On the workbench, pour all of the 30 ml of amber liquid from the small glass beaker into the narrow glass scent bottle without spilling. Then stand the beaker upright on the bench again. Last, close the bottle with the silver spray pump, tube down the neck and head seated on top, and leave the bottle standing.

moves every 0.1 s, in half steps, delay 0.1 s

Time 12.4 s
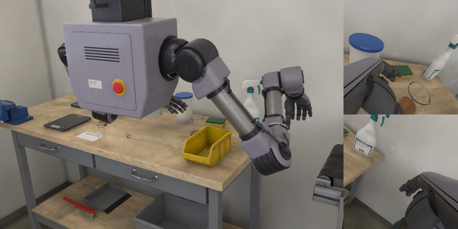C520 R610625568500600500553500585096t515488623i526605624m505606625r484606622l460602603e566617483 L507645676565554446441491420096t515512623i526395624m505394625r484394622l460398603e429618605

L530524529500502478500
L522516521501500484500
hold
L505502503502500498500
hold
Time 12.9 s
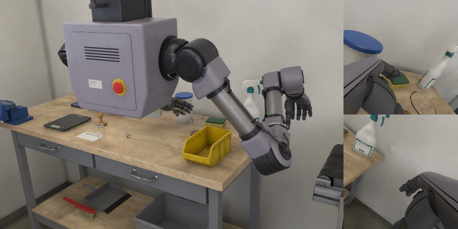C520 R610625568500600500553500585096t515488623i526605624m505606625r484606622l460602603e566617483 L513649681571544445438500421096t515512623i526395624m505394625r484394622l460398603e437608615

hold
L514514489t500498501i500502501m500503500r500503500l500502501
L528528477t500496501i500505501m500505500r500505500l501503502
L541538466t500496501m500505500r500505500
L545540466500498500500t500496501i500504500m500504500r500504500l501502501
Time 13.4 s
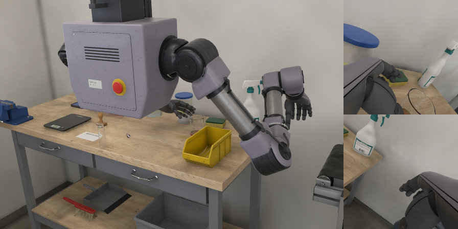C520 R610625568500600500553500585096t515488623i526605624m505606625r484606622l460602603e567617483 L517653678571544445438500421096t515509624i526399625m505397625r484398622l461400604e438608614

L543536468t500492502i500502501m500501501l500502501
L538532471t500498500i500501500m500501500
L529524479t500496501i500502501m500501500
L522518484t500492501i500505501m500503500
L511508494t500486502i499508501m500504500
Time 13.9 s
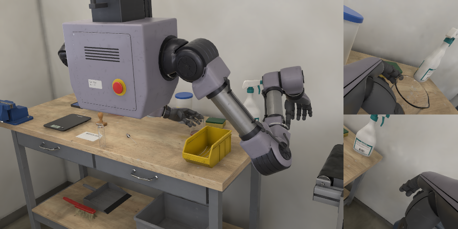C520 R610625568500600500553500585096t515488623i526605624m505606625r484606622l460602603e566617483 L526661670571544445439500421087t515503625i525402626m505400625r484400622l461403606e445610610

L504502497t500489501i500506500
Lt500509498i501495498m500498499
Lt500514498m500497500
Lt500510498i500497499m500502500r500502500l500501501
Lt500500499i500505500m500505500r500505500l501504502
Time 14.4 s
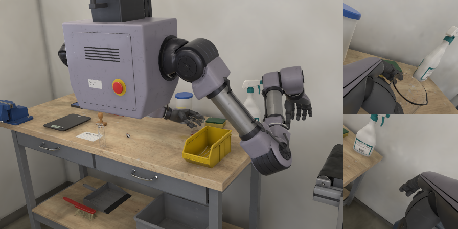C520 R610625568500600500553500585096t515488623i526605624m505606625r484606622l460602603e567617483 L527662670571544445439500421088t515504625i525402625m505401625r485401622l461403606e446610610

Lt500497499l501503501
Lt500497500i500505500m500505500r500505500
Lt500496500i500505500m500505500r500505500l501504501
Lt500495500i500505500m500505500r500505500l501504501
Li500505500m500505500r500505500l501504501
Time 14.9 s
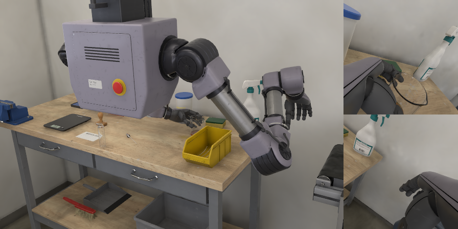C520 R610625568500600500553500585096t515488623i526605624m505606625r484606622l460602603e567617483 L527662670571544445439500421075t515500625i524410625m505409625r485408622l463412609e446610610

Lt500496500i500499500m500505500r500505500l501503500
Lt500495500m500505500r500505500l500501499
Lm500501500r500505500l500499499
Lt500495500i500504500m500502500r500504500l500499498
Lt500481499i499512500m500506499
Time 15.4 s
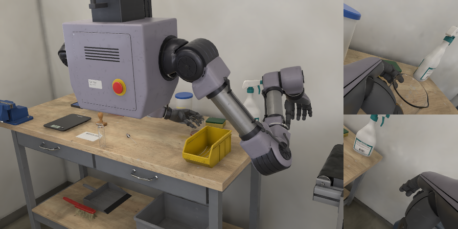C520 R610625568500600500553500585096t515488623i526605624m505606625r484606622l460602603e567617483 L527662670571544445439500421068t515495624i524410625m505413625r486415622l465420611e446610610

Lt501467496i499518499m500510499r500504500
Lt502464494i499517499m500511498r500505500
Lt503463493i499519498m500514498
Lr500506500l500502500
L500498500
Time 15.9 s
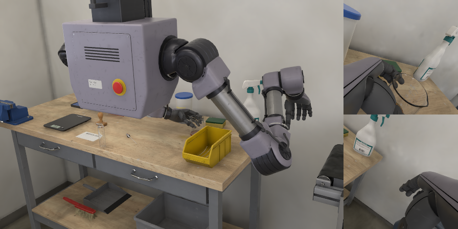C520 R610625568500600500553500585096t515488623i526605624m505606625r484606622l460602603e567617483 L527662670571544445439500421063t515492625i524415625m505414625r486416622l465418609e446610610

L498484500
L492466499
L478448500502496500500
L461438499504490499500
L441436498506484501500
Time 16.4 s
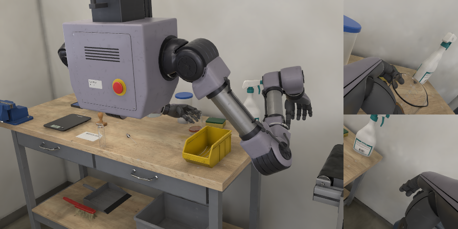C520 R610625568500600500553500585096t515488623i526605624m505606625r484606622l460602603e567617483 L524654670572545447441501419063t515492625i524415625m505414625r486416622l465420609e442615605

L424442497509476503500
L410444498513470502500
L404450497514468502500
L404454499514466502500
L403452501514464502500
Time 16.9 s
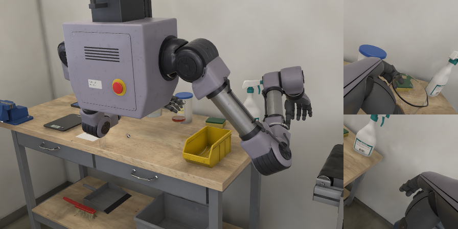C520 R610625568500600500553500585096t515488623i526605624m505606625r484606622l460602603e567616483 L503640670581551471462508408063t515492625i524415625m505414625r486416622l465420609e422627590

L402454499514466500500
L402454499514466502500
L405456501514466502500
L407456500514464502500
L406462496515464503500
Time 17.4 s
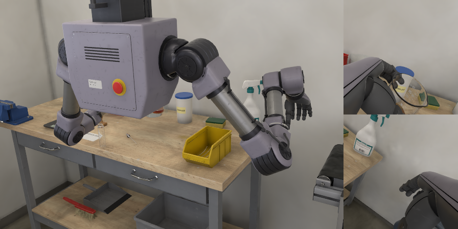C520 R610625568500600500553500585096t515488623i526605624m505606625r484606622l460602603e567616483 L478628671584554504492520402063t515492625i524415625m505414625r486416622l465420609e398628577

L405468490516466507500
L410482485514468512500
L411490479515468514500
L410500473513466516500
L412506471513468518500
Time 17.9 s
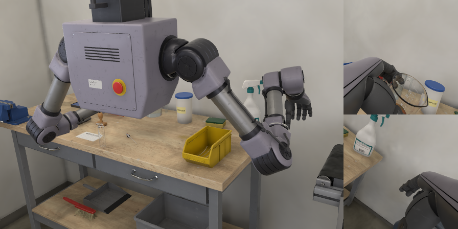C520 R610625568500600500553500585096t515488623i526605624m505606625r484606622l460602603e567616483 L453622669573559535518533407063t515492625i524415625m505414625r486416622l465420609e376621567

L414510471511468518500
L414510471511468518500
L414508471513468518500
L414508473514470520500
L412508473514468520500
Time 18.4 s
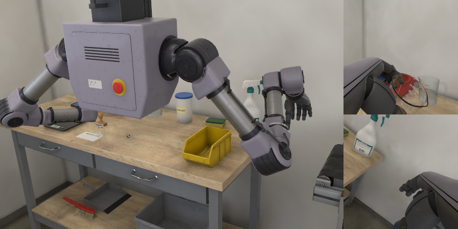C520 R610625568500600500553500585096t515488623i526605624m505606625r484606622l460602603e567616483 L430624661549563560537547420063t515492625i524415625m505414625r486416622l465420609e354601563

L412508473512468520500
L412510471512468520500
L412512471512468520500
L420518471512466520500
L434524469510468523500
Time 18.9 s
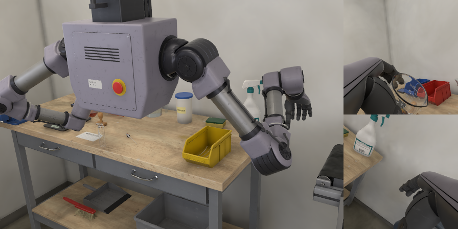C520 R609625568500600500553500585096t515488623i526605624m505606625r484606622l460602603e567616483 L407626654520562576548562437063t515492625i524415625m505414625r486416622l465420609e345588561

L455536465508470525500
L476542466505476526500
L497546472503482526500
L513542481503488526500
L519532491502494522500
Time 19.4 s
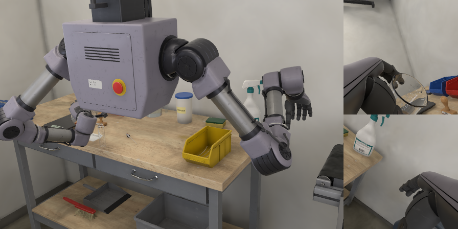C520 R610625568500600500553500585096t515488623i526605624m505606625r484606622l460602603e566617483 L399635646490558581545575452063t515492625i524415625m505414625r486416622l465420609e357604541

L520522497501498518500
L512510500
hold
hold
hold
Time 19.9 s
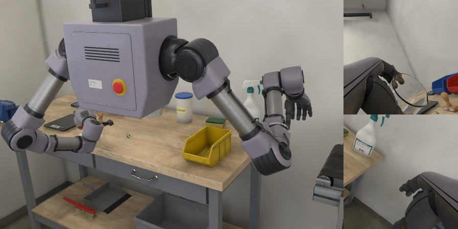C520 R610625568500600500553500585096t515488623i526605624m505606625r484606622l460602603e566617483 L402639645482556581537580453063t516492625i524415625m505414625r486416622l465420609e367613536

hold
L500500500
hold
hold
L500500500498500502500
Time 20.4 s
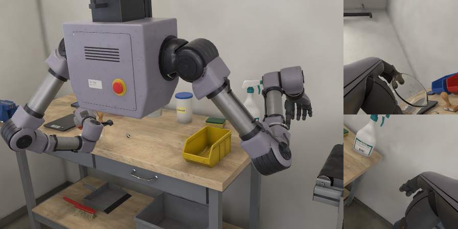C520 R610625568500600500553500585096t515488623i526605624m505606625r484606622l460602603e567617483 L402639645482556581537580453063t516492625i524415625m505414625r486416622l465420609e367613536

hold
L500500500500500500500
hold
hold
L500498500
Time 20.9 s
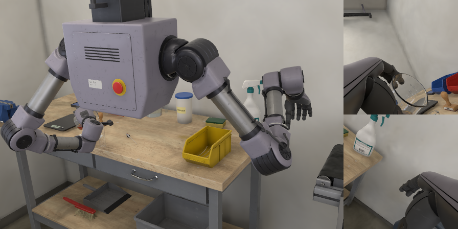C520 R610625568500600500553500585096t515488623i526605624m505606625r484606622l460602603e567617483 L402639645482556581537580453063t516492625i524415625m505414625r486416622l465420609e367613536

hold
hold
hold
hold
hold
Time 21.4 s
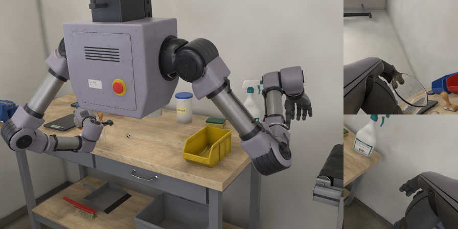C520 R610625568500600500553500585096t515488623i526605624m505606625r484606622l460602603e567617483 L402639645482556581537580453063t516492625i524415625m505414625r486416622l465420609e367613536

hold
hold
L502500500500500510500
L506500499501500518500
L508500501501500520500
